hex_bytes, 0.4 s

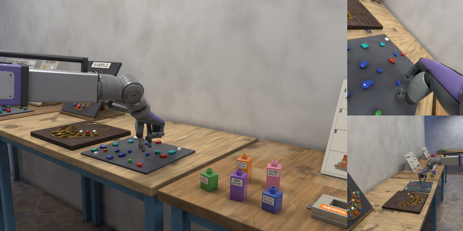R -85 317 1019, 0 100 0, 47 0 88, 8, tips 15 28 122, 16 64 122, 6 36 87, -9 31 79, -18 32 70. Base. Camera 363, 0 21 98, 100 0 0

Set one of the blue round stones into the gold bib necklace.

8248548DC800800800E9E800800800800800800800800800800800800800800800800800800
